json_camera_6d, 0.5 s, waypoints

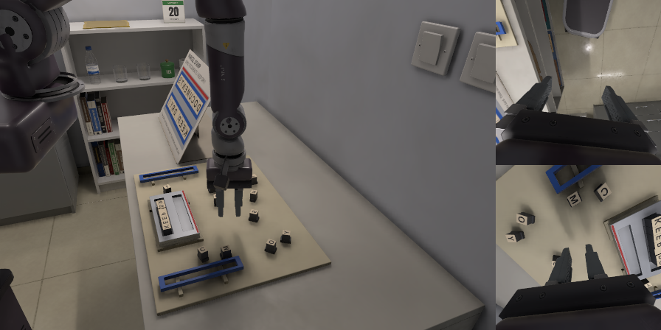R -42 101 784, -2 86 51, -100 1 -7, 28. L -561 -149 916, -2 86 51, -100 3 -8, 94. Base. Camera 1381, 2 -86 -51
{"right": {"position": [-0.042, 0.101, 0.784], "rotation": [0.062, 0.511, -0.857, -0.998, 0.011, -0.066], "gripper": 0.028}, "left": {"position": [-0.561, -0.149, 0.916], "rotation": [0.086, 0.509, -0.856, -0.996, 0.028, -0.083], "gripper": 0.094}, "base": [0.000, 0.000, 0.000]}

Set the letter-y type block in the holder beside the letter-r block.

{"right": {"position": [0.075, 0.127, 0.753], "rotation": [-0.146, 0.500, -0.853, -0.989, -0.094, 0.115], "gripper": 0.028}, "left": {"position": [-0.561, -0.149, 0.916], "rotation": [0.086, 0.510, -0.856, -0.996, 0.029, -0.083], "gripper": 0.094}, "base": [0.000, 0.000, 0.000]}
